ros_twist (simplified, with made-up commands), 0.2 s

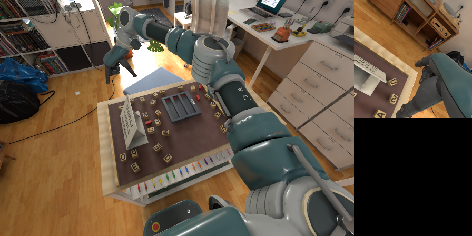R 668 19 202, 1 0 -100, -2 100 0, 72, tips 15 -12 123, 16 105 124, 6 44 74, -10 40 66, -21 39 59. Base. Camera 123 -29 589, 54 -21 -81, -36 -93 0

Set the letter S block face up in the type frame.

twist: {linear: {x: 0.001, y: 0.001, z: -0.088}, angular: {x: 0.00, y: 0.00, z: 0.00}}
gripper: {position: 0.072}
thumb: {thumb_x: 0.000, thumb_y: 0.000, thumb_z: 0.000}
index: {index_x: 0.000, index_y: 0.000, index_z: 0.000}
middle: {middle_x: 0.000, middle_y: 0.000, middle_z: 0.000}
ring: {ring_x: 0.000, ring_y: 0.000, ring_z: 0.000}
little: {little_x: 0.000, little_y: 0.000, little_z: 0.000}
cmd_vel: {linear: {x: 0.000, y: 0.000}, angular: {z: 0.00}}
